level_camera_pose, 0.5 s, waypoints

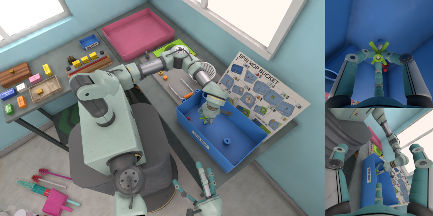R 65 693 128, -33 7 94, 87 -38 33, 142, tips 0 -82 147, 71 41 147, -71 41 147. L 179 893 465, -2 99 12, 13 12 -98, 18, tips 0 16 146, 15 -9 146, -16 -9 146. Base. Camera 984, -7 86 51, 100 8 0
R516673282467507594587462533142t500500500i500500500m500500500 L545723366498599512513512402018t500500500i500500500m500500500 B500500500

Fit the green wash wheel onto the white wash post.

L545725366498599512513512402003t500485493i478514484m523513485
